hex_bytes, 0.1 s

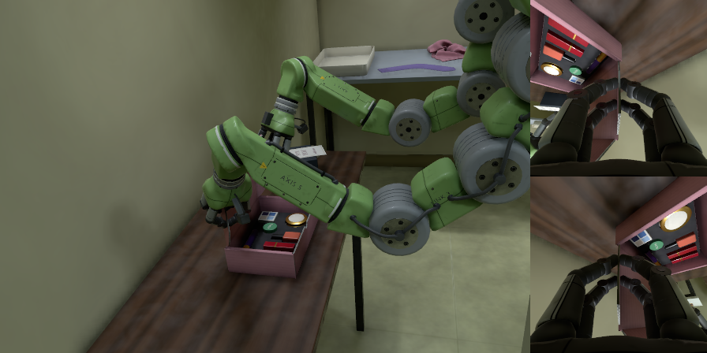R -64 524 1145, -44 85 -27, 54 2 -84, 0, tips 18 -5 146, 18 7 145, -18 7 147, -18 -6 146. L -148 508 878, -23 83 50, -92 -1 -39, 0, tips 18 6 146, 18 -6 146, -18 -6 146, -18 6 145. Base. Camera 673, -5 44 90, 99 12 0

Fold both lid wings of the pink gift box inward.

7FE8208008788108D7FFE8008008008008008008008008008008008007FB7E08017737FA743FEC800800800800800800800800800800800800800800800
